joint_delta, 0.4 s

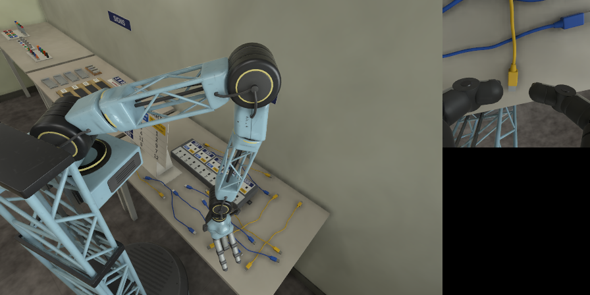R joints 66 64 -2 127 -2 -11 62, 208 -396 58, -3 -1 -100, -59 -80 3, 27, tips 0 -26 158, 30 123 159, 0 24 160, -30 122 159. Torso joints 772. Base. Camera -250 -558 1050, 68 26 -69, 41 -91 6

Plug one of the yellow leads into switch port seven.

R525511517492504501510499t500500500i500503497m500500500r500503497
